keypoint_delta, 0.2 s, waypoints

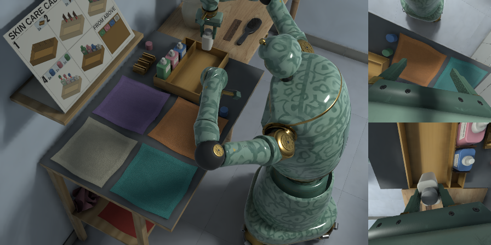R 117 1314 1497, 0 100 -1, -96 0 28, 43. L 110 1294 1018, 0 100 0, -31 0 -95, 110. Base. Camera 1481, 1 79 61, 100 -1 0

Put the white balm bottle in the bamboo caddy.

R490498514491501495507500505 B500500500
